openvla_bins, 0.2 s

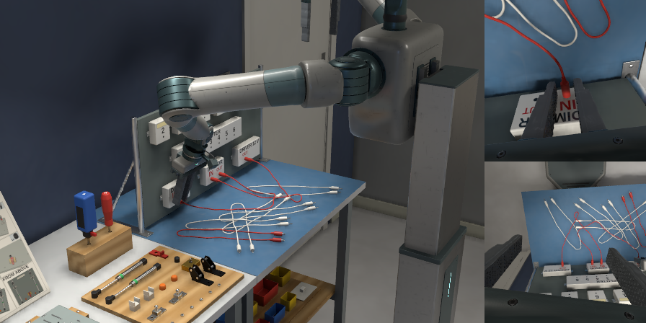R 243 -399 2110, 0 92 39, -71 27 -65, 128. L -198 118 2144, -27 81 52, -55 32 -77, 26. Base. Camera 1909, -1 -92 -38

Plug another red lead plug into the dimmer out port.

128 128 128 128 128 128 255 141 118 114 129 127 130 51 128 128 128
